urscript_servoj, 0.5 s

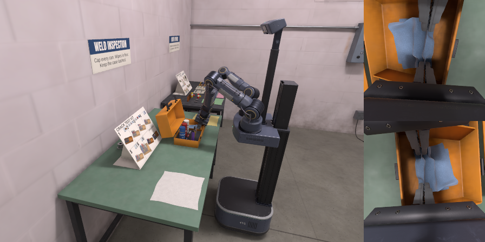R joints 29 58 27 113 -107 15 -9, 465 -120 34, 29 38 -88, 95 1 31, 2. L joints -19 65 8 103 -93 27 18, 464 -30 35, 31 -10 -94, -95 -1 -31, 3. Torso joints 593. Base. Camera 203 1543 804, 23 -89 -40, -97 -26 2
servoj([0.5091, 1.0159, 0.4700, 1.9803, -1.8659, 0.2677, -0.1550]) # right
rq_move(251) # right
servoj([-0.3324, 1.1399, 0.1478, 1.8050, -1.6246, 0.4670, 0.3196]) # left
rq_move(248) # left
set_torso([0.593])
set_base([0.000, 0.000, 0.0000])

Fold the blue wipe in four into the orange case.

servoj([0.4393, 0.9392, 0.4274, 1.9706, -1.2473, 0.2733, -0.6508]) # right
rq_move(248) # right
servoj([-0.2595, 1.1005, 0.2538, 1.7889, -1.3332, 0.5447, 0.0123]) # left
rq_move(247) # left
